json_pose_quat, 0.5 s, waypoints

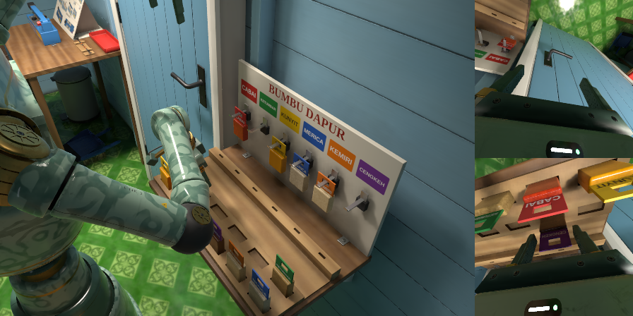R 442 -102 83, 30 -1 -95, 2 100 0, 71. L 522 164 445, 18 14 -97, -16 98 11, 110. Base. Camera 98 -777 780, 44 63 -64, 82 -57 0
{"right": {"position": [0.442, -0.102, 0.083], "rotation": [0.153, 0.009, 0.988, -0.003], "gripper": 0.071}, "left": {"position": [0.522, 0.164, 0.445], "rotation": [0.096, -0.075, 0.991, 0.064], "gripper": 0.110}, "base": [0.000, 0.000, 0.000]}

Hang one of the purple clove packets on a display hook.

{"right": {"position": [0.441, -0.101, 0.053], "rotation": [0.155, 0.009, 0.988, -0.002]}}
